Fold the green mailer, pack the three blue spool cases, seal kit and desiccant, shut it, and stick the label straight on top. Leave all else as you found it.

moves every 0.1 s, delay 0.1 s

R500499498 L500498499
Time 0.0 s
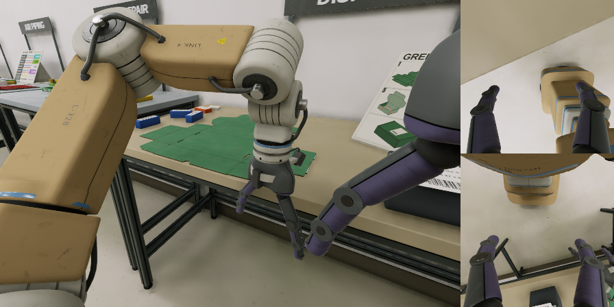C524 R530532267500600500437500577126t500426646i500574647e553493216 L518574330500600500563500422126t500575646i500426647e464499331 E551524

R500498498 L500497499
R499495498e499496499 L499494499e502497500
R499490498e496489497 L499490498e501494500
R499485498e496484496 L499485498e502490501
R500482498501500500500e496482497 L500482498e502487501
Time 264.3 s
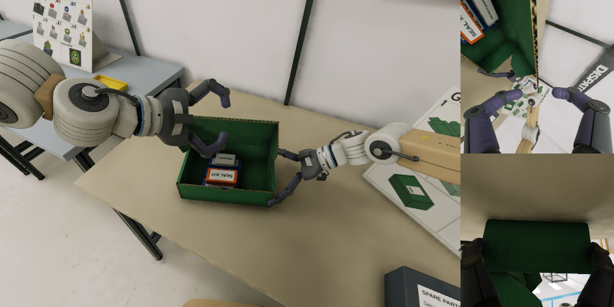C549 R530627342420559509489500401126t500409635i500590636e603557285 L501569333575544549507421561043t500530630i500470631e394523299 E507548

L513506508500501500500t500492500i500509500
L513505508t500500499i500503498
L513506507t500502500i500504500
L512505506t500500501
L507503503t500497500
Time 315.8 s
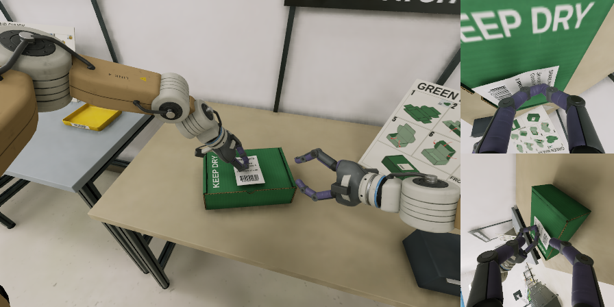C544 R549597337445549568511585448040t500472646i500528646e624564247 L513616361552582524490478597000t500511645i500501642e430532326 E520543

R510495501 Lt500496498i500500501
Lt500489494i500510494
Lt500481489i500521485
Lt500478488i500525482
Lt500477488
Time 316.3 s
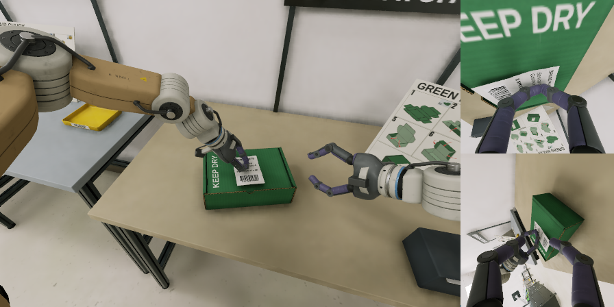C544 R552596338445550567512584448040t500472646i500528646e625562246 L513616361552582524490478597000t500511644i500501642e430532326 E520543

Li500525484
L498508497t500477489
Lt500476489
Li500526483
Lt500477488
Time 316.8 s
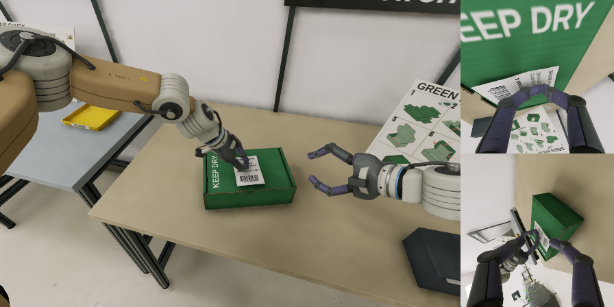C544 R552596338445550567512584448040t500472646i500528646e625562247 L513616361552582524490478597000t500510645i500501642e431532326 E520543

Li500525483
L498508489t500480489i500522485
L499506474t500487493i500513492
L498504463t500487493i500512493
L495503464t500479487i500521484
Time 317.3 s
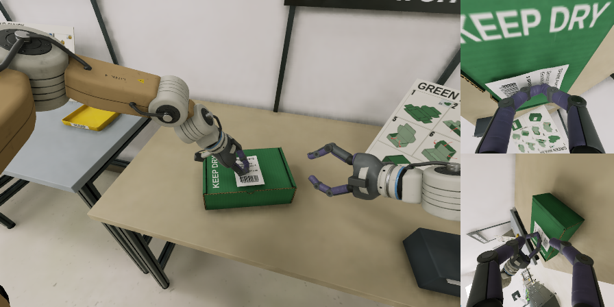C544 R552596337445550567512584448040t500472646i500528646e624562246 L513616353552582524490478597000t500512645i500501642e429532326 E520543

L490503472t500477487i500523483
R499499499 L486502486t500477488i500523484
L485501503t500477488i500524484
L486502518t500476488
L489503528i500525484
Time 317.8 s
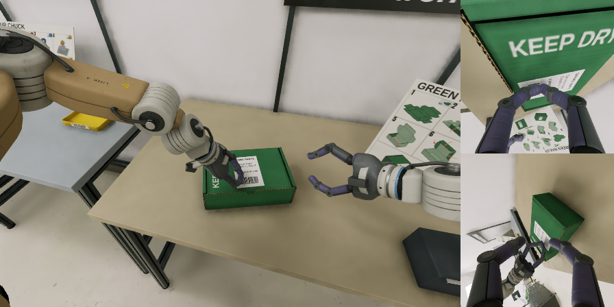C544 R552596337445550567512584448040t500472646i500528646e624562246 L508616350552582523491479597000t500510644i500501642e423532325 E520543

L492503532i500526483
L497504532t500483492i500520489
L504504528t500490496i500511495
L513504519t500497499i500502500
L521504509t500496499i500504499
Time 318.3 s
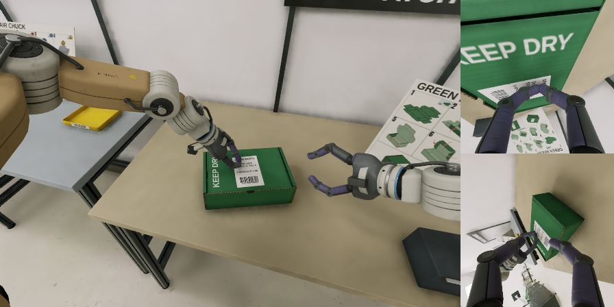C544 R552596338445550567512584448040t500472646i500528646e625562247 L510615365552583523491479597000t500510644i500499643e428533326 E520543

L523503497t500486494i500517491
L521503485t500477488i500528482
L516503474t500476487i500528481
L509502466i500527482
L505502461t500475487
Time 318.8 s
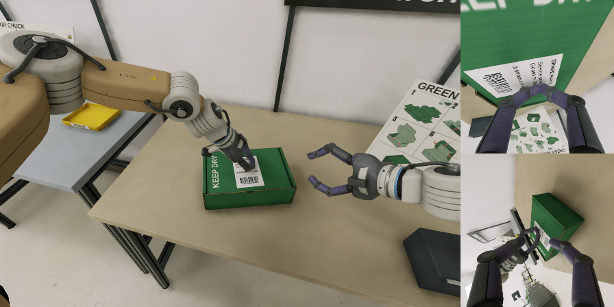C544 R552596337445550567512584448040t500472646i500528646e624562246 L519616356551583523490478597000t500511645i500501643e434534326 E520543

L503501462
L502501470i500527482
L501501484t500498501i500496504
L500501494i500495504
Li500495502
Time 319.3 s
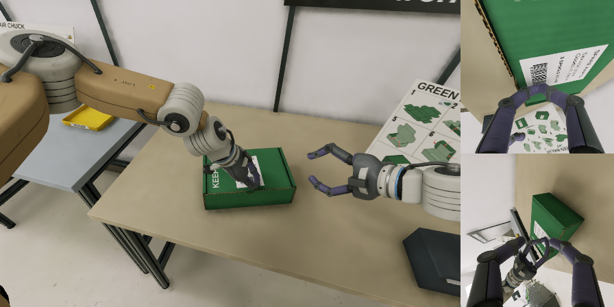C544 R552596337445550567512584448040t500472646i500528646e625562246 L520616345551583523490479597000t500511647i500499645e434533326 E520543

Lt500495499i500496502
L495494498t500497499i500495502
L486480497t500506500i500487503
L476471497499499501500t500516499i500479501
L465474495499499502500t500518500i500479500e470480493
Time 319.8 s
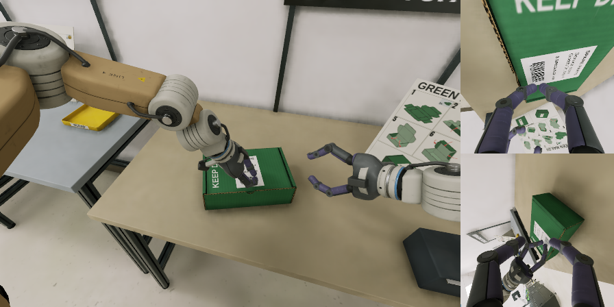C544 R552596337445550567512584448040t500472646i500528646e624562246 L514609344551583523490479597014t500517647i500486647e428529325 E520543

L457480495498498502500i500486499e463483490
L452485495498498502500
L450487495498498503500
L449487495498498503500
L449487495498498503500
